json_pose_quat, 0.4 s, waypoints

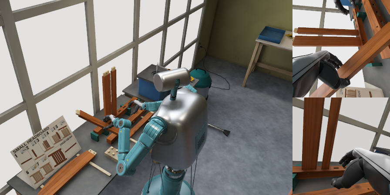R 497 -133 193, 52 31 -79, 79 -53 31, 52, tips 15 13 124, 21 81 126, 4 81 125. L 514 169 245, 65 36 -67, -64 74 -22, 39, tips 15 -20 124, 20 -73 125, 4 -74 125. Base. Camera -385 1175 1474, 40 -70 -59, -84 -53 6
{"right": {"position": [0.497, -0.133, 0.193], "rotation": [0.000, -0.814, -0.484, -0.322], "gripper": 0.052, "thumb": [0.015, 0.013, 0.124], "index": [0.021, 0.081, 0.126], "middle": [0.004, 0.081, 0.125]}, "left": {"position": [0.514, 0.169, 0.245], "rotation": [0.403, -0.360, 0.840, 0.040], "gripper": 0.039, "thumb": [0.015, -0.020, 0.124], "index": [0.020, -0.073, 0.125], "middle": [0.004, -0.074, 0.125]}, "base": [0.000, 0.000, 0.000]}

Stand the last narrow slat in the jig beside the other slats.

{"right": {"position": [0.462, -0.143, 0.137], "rotation": [0.003, -0.773, -0.619, -0.142]}, "left": {"position": [0.524, 0.028, 0.299], "rotation": [0.541, -0.215, 0.812, 0.044], "gripper": 0.024, "thumb": [0.018, -0.057, 0.111], "index": [0.020, -0.049, 0.117], "middle": [0.004, -0.059, 0.120]}}
